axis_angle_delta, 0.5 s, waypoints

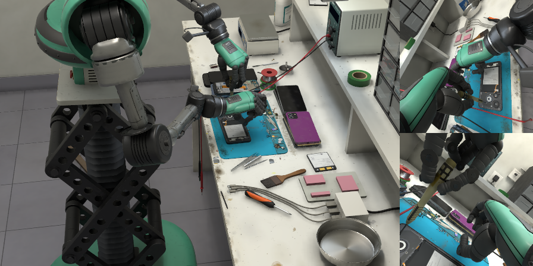R 427 52 814, 60 12 -79, 77 16 62, 15, tips 17 26 106, 17 68 108, 7 44 74, -10 40 66, -21 39 59. L 359 140 876, 5 3 -100, -59 81 -1, 5, tips 15 -36 125, 23 -57 125, 6 -57 125, -10 -41 60, -21 -40 55. Base. Camera 75 -1509 1888, 9 81 -58, 99 -12 -1

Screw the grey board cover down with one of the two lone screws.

right position: 0.0 0.0 0.0; gripper: 1.5; thumb: 0.0 -0.1 0.0; index: 0.0 0.0 0.0; middle: 0.0 0.0 0.0; ring: 0.0 0.0 0.0; little: 0.0 0.0 0.0
left position: 0.3 0.1 -0.1; rotation: 0.00 0.01 -1.00 55.9; gripper: 0.0; thumb: 0.1 -1.1 -0.4; index: -0.1 0.5 -0.1; middle: 0.0 0.5 -0.3; ring: -0.1 -0.1 -0.3; little: 0.0 -0.1 -0.2
base: 0.0 0.0 0.0
